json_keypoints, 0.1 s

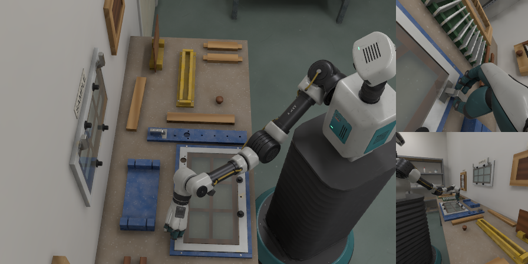R 689 -63 45, 25 -11 -96, 47 88 2, 18, tips 15 31 124, 24 64 125, 6 63 125, -10 41 59, -22 40 53. Base. Camera 971 553 1657, -29 -49 -82, -88 47 3
{"arm": {"points": [658.7, -49.8, 159.9, 680.2, -79.8, 44.1, 698.2, -46.4, 45.1], "thumb": [14.9, 30.5, 124.2], "index": [24.0, 63.5, 125.1], "middle": [6.4, 63.4, 125.3], "ring": [-10.4, 41.2, 58.9], "little": [-22.0, 40.5, 53.4]}, "base": [0.0, 0.0, 0.000]}

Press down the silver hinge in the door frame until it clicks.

{"arm": {"points": [656.1, -49.2, 160.9, 674.1, -77.1, 43.9, 693.1, -43.2, 45.2], "thumb": [15.0, 30.2, 124.2], "index": [24.0, 63.3, 125.1], "middle": [6.4, 64.0, 125.3], "ring": [-10.4, 40.4, 64.0], "little": [-21.0, 39.6, 57.8]}, "base": [0.0, 0.1, 0.000]}
